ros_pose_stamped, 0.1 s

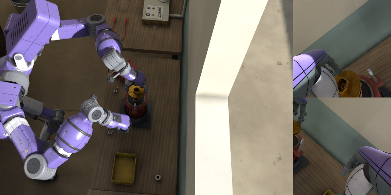R 553 -223 997, 0 0 -100, 99 16 0, 28, tips 15 17 124, 16 76 126, 6 43 74, -10 40 66. L 601 -4 971, 0 0 -100, -100 4 0, 46, tips 15 -5 124, 15 -88 126, 6 -44 63, -10 -43 56. Base. Camera 660 -949 2404, -1 54 -84, 100 7 4
right_pose: {position: {x: 0.5532, y: -0.2230, z: 0.9971}, orientation: {x: -0.647, y: -0.762, z: 0.000, w: 0.003}}
right_gripper: {position: 0.0278}
right_thumb: {thumb_x: 0.0155, thumb_y: 0.0170, thumb_z: 0.1244}
right_index: {index_x: 0.0155, index_y: 0.0763, index_z: 0.1258}
right_middle: {middle_x: 0.0061, middle_y: 0.0433, middle_z: 0.0739}
right_ring: {ring_x: -0.0099, ring_y: 0.0398, ring_z: 0.0657}
left_pose: {position: {x: 0.6011, y: -0.0044, z: 0.9713}, orientation: {x: 0.694, y: -0.720, z: -0.001, w: 0.002}}
left_gripper: {position: 0.0460}
left_thumb: {thumb_x: 0.0152, thumb_y: -0.0052, thumb_z: 0.1245}
left_index: {index_x: 0.0148, index_y: -0.0885, index_z: 0.1255}
left_middle: {middle_x: 0.0061, middle_y: -0.0441, middle_z: 0.0631}
left_ring: {ring_x: -0.0102, ring_y: -0.0427, ring_z: 0.0559}
base: {forward: 0.0000, left: 0.0000, turn_left: 0.000}

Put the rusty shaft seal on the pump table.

right_pose: {position: {x: 0.5613, y: -0.1851, z: 0.9977}, orientation: {x: -0.659, y: -0.752, z: 0.002, w: -0.001}}
right_gripper: {position: 0.0277}
right_thumb: {thumb_x: 0.0155, thumb_y: 0.0164, thumb_z: 0.1243}
right_index: {index_x: 0.0155, index_y: 0.0762, index_z: 0.1258}
right_middle: {middle_x: 0.0058, middle_y: 0.0431, middle_z: 0.0739}
right_ring: {ring_x: -0.0099, ring_y: 0.0398, ring_z: 0.0658}
left_pose: {position: {x: 0.5964, y: 0.0195, z: 1.0008}, orientation: {x: 0.690, y: -0.724, z: 0.000, w: 0.000}}
left_gripper: {position: 0.0312}
left_thumb: {thumb_x: 0.0167, thumb_y: -0.0350, thumb_z: 0.1210}
left_index: {index_x: 0.0169, index_y: -0.0598, index_z: 0.1225}
left_middle: {middle_x: 0.0061, middle_y: -0.0446, middle_z: 0.0633}
left_ring: {ring_x: -0.0102, ring_y: -0.0425, ring_z: 0.0558}
base: {forward: 0.0000, left: -0.0001, turn_left: -0.001}
